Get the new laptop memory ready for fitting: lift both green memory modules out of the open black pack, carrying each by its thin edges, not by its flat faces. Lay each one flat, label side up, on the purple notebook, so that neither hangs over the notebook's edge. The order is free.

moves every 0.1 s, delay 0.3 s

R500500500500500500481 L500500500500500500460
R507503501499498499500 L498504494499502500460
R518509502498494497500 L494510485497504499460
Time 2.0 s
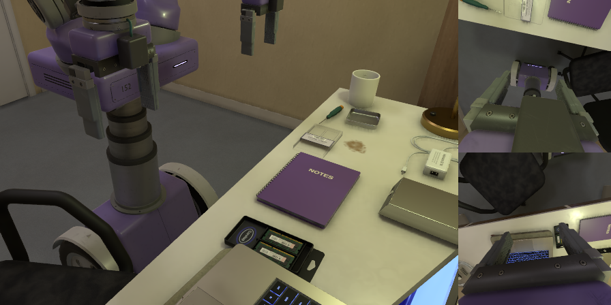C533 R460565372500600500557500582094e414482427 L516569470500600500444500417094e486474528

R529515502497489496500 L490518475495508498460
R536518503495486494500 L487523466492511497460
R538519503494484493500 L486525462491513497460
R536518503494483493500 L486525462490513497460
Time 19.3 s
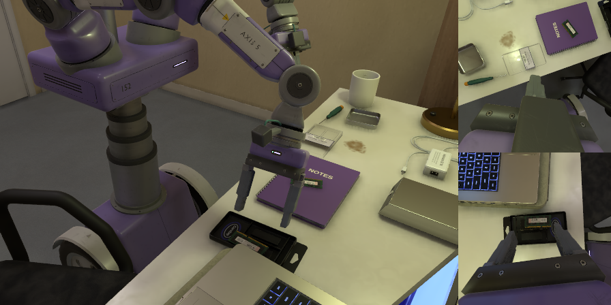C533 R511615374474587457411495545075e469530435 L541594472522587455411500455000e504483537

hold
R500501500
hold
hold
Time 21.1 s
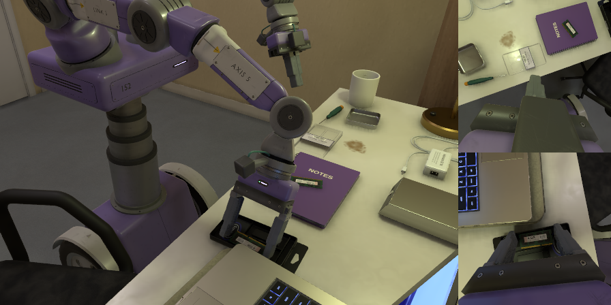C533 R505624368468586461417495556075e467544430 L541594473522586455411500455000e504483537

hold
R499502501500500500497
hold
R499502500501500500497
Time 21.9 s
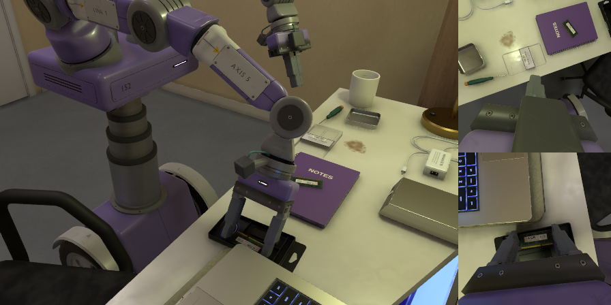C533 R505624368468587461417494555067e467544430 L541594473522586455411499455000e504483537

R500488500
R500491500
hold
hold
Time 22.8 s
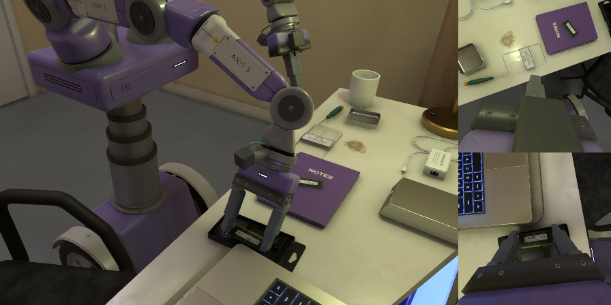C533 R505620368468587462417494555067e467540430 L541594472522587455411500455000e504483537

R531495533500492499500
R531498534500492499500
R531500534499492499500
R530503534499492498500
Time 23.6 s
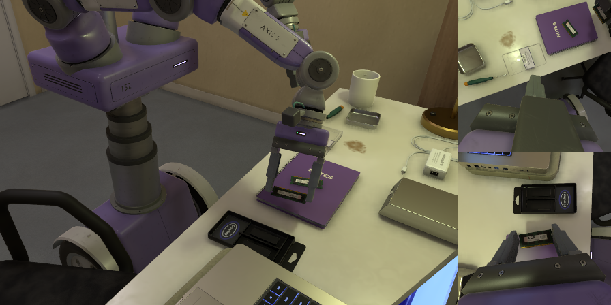C533 R528614392481587454406498535067e475533444 L541594473522587455411500455000e504483537

R505511504
R502509501
R500506499
R500505500
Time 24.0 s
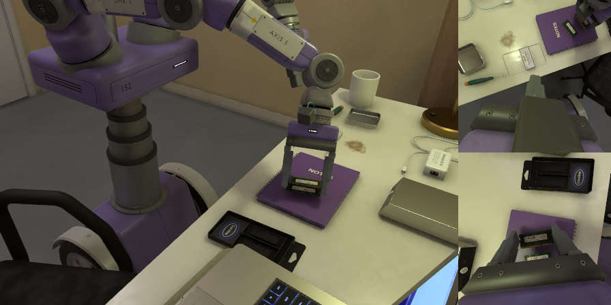C533 R536619400487587452403499525067e478539450 L541594473522587455411499455000e504483537

hold
R500502500
hold
hold
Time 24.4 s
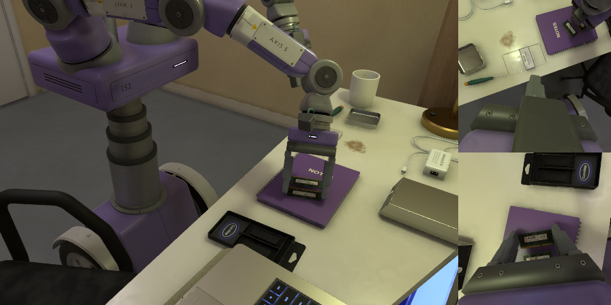C533 R536622401487587452403500525067e478542450 L541594473522587455411500455000e504483537

R500502500500500500508
hold
hold
hold
hold
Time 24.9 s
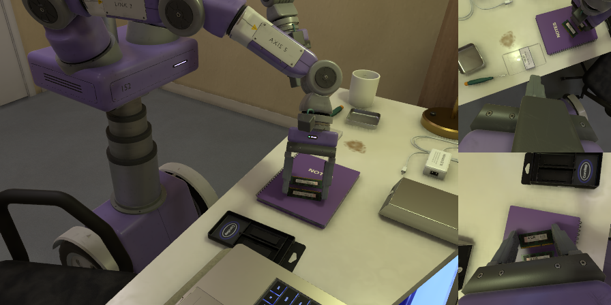C533 R536622401488587452403500525067e478542450 L541594473522586455411500455000e504483537

hold
R499498500
R499493500
R500484501
R499476503
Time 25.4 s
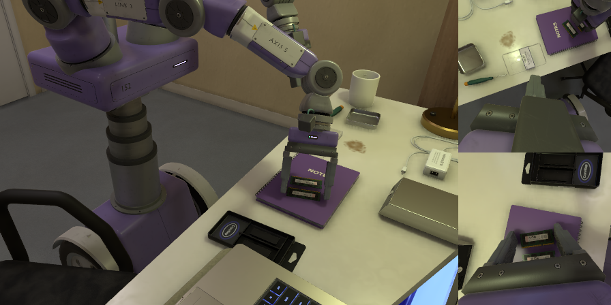C533 R537622401488587452403500524075e478542450 L541594473522587455411500455000e504483537

R498471507500500500519
R497469512
R496470515
R495475516
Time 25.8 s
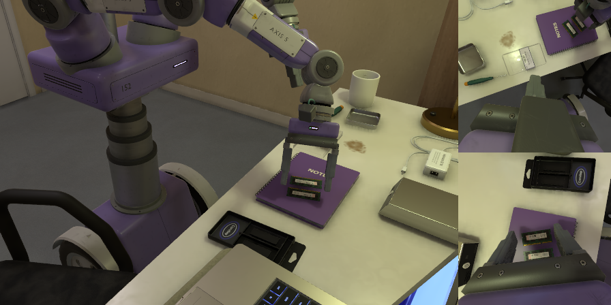C533 R536616401488587452403500525075e478535450 L541594472522587455411499455000e504483537

R496482514
R497488510
R498493506
hold
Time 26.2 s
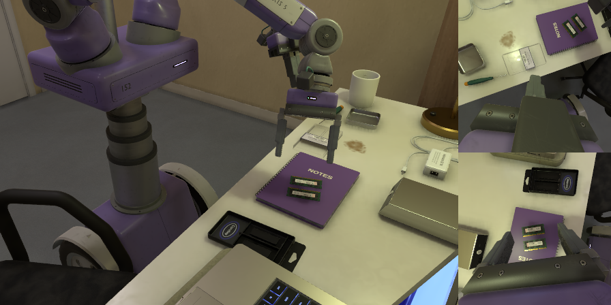C533 R535603407488587452403500524094e476521453 L541594473522587455411499455000e504483537

R500500501
hold
hold
hold
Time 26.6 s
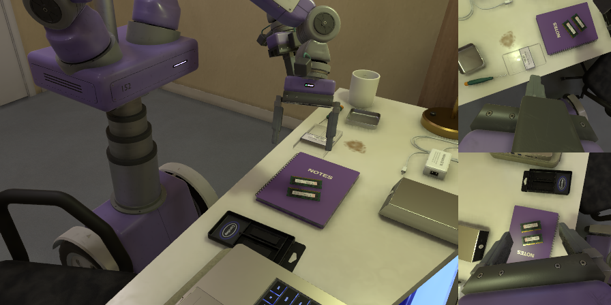C533 R534600410488587452403500524094e475517454 L541594473522587455411499455000e504483537

hold
hold
hold
hold
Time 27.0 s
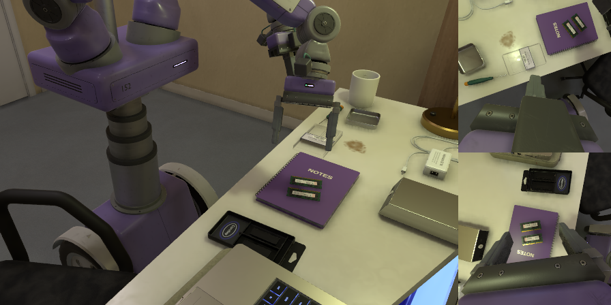C533 R534600411488587452403500524094e475517454 L541594473522587455411499455000e504483537

hold
hold
hold
hold
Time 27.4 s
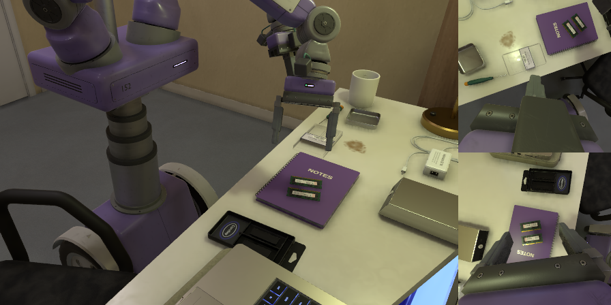C533 R534600411488587452403500524094e475517454 L541594473522587455411500455000e504483537

done
